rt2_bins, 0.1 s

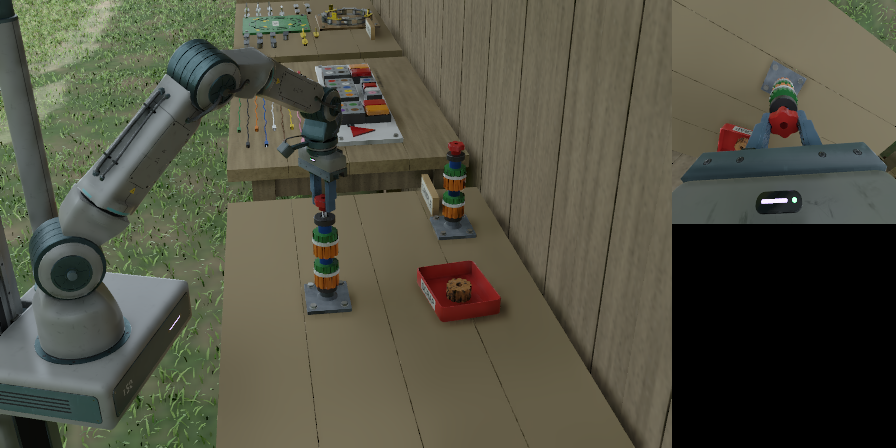R 382 477 248, 0 1 -100, -78 62 1, 37. Base. Camera 787 -1048 1006, -21 86 -46, 97 23 -3

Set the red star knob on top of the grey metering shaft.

0 128 128 126 128 128 128 193 128 128 128
